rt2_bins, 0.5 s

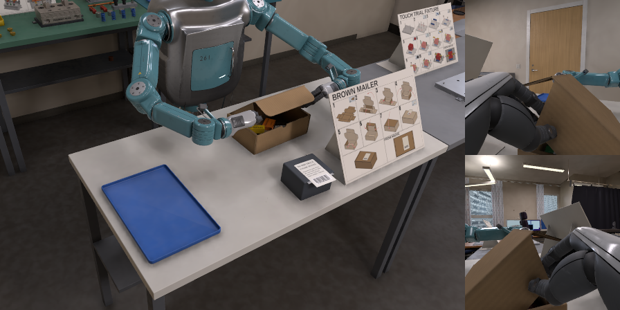R 567 -119 121, -41 74 -54, 58 66 47, 3, tips 16 39 123, 20 60 126, 7 54 127. L 565 123 122, -40 -74 -54, -59 66 -46, 4, tips 15 -37 123, 21 -60 127, 1 -53 127. Base. Camera 1506 -939 905, -63 50 -60, 59 81 6

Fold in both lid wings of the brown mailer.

0 128 127 128 131 129 126 255 124 112 136 128 143 135 129 138 134 128 128 128 127 129 131 255 125 144 135 129 111 136 127 120 133 128 128 128
